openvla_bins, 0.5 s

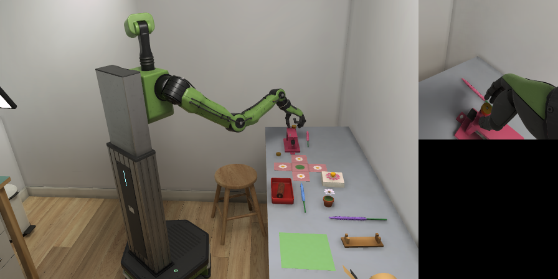R 468 -77 1869, 6 86 51, 100 -7 -1, 39, tips 15 20 124, 24 74 125, 6 74 125, -10 40 66. Base. Camera 872, -6 -90 -43

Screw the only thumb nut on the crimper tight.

127 127 129 52 45 63 103 128 128 128 128 128 128 128 128 128 128 128 128 128 128 128
